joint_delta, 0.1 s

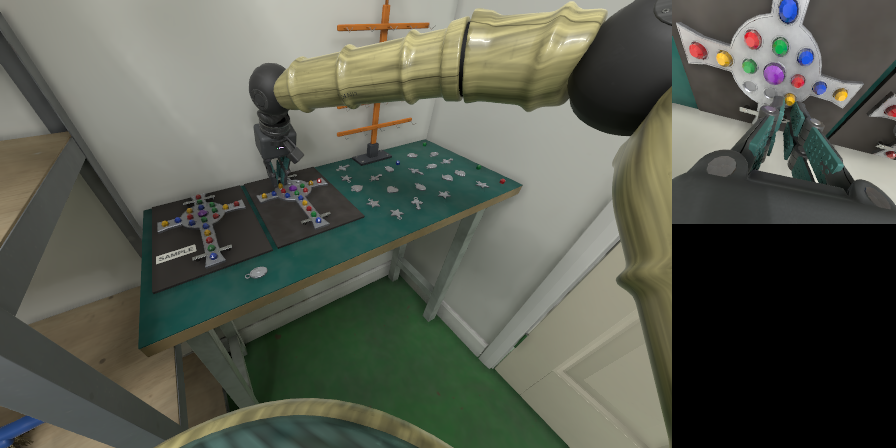R joints 124 -14 80 83 114 61 -145, 552 480 39, 18 30 -94, -86 51 0, 11. Torso joints 260. Camera 123 44 369, 66 39 -64, 51 -86 0

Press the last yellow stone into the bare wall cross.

R490495491501491491504489
